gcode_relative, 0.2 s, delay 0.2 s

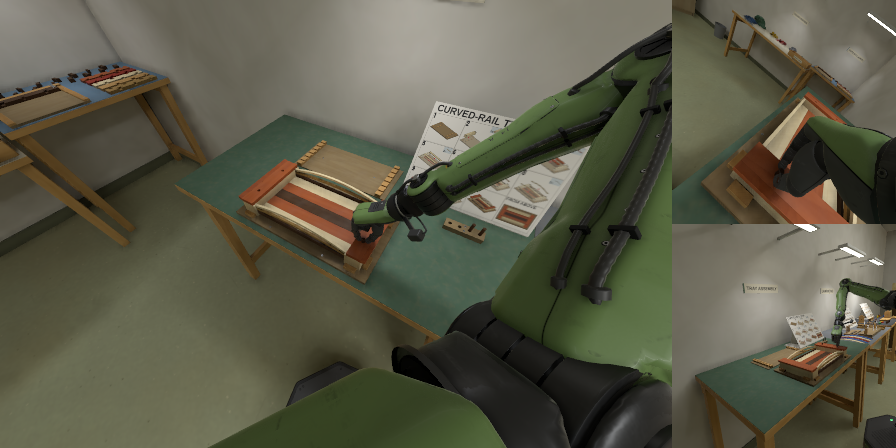R 407 -231 87, 3 2 -100, 70 71 4, 1, tips 15 34 124, 16 58 126, 7 44 65, -10 38 59. Base. Head -23 52. Camera 120 -30 580, 57 -24 -78, -39 -92 0

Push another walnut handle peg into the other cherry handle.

G91 G1 X0.0 Y0.0 Z0.0 A0.0 B0.0 C0.0 S7.9
M100 (index) 0.0 1.6 0.0
M100 (middle) 0.0 -2.0 3.4
M100 (ring) 0.0 0.6 4.1
